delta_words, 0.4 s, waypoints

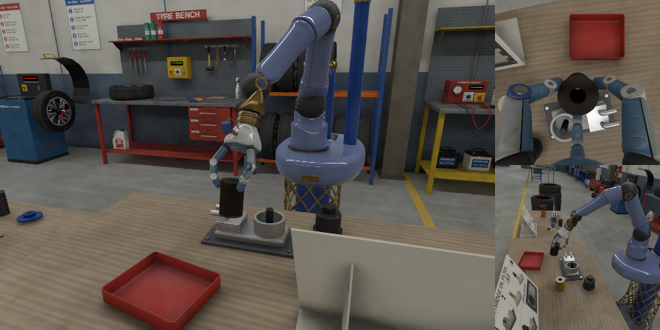R -37 273 698, -23 87 -43, -55 25 80, 52, tips 0 -33 145, 29 17 145, -31 17 146. Camera 475, 0 30 95, 100 1 0

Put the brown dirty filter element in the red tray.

R left 89 down 13 near 79 tipaway 3 cw 4 tipright 2 close 15t500525489i468479482m534480481
